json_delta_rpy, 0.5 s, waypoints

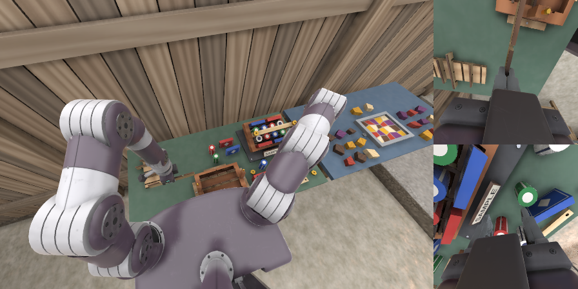R 312 -541 100, 0 0 -100, -72 -69 0, 57. L 308 102 186, 0 1 -100, -100 0 0, 5. Base. Camera 7 -24 904, 50 -16 -85, -31 -95 0

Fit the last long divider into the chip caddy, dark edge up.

{"right": {"position": {"x": 0.2, "y": -0.1, "z": -0.1}}, "left": {"position": {"x": -58.7, "y": -94.6, "z": 26.8}, "rotation": {"roll": -0.4, "pitch": 0.5, "yaw": 0.0}, "grip": 0.00}}
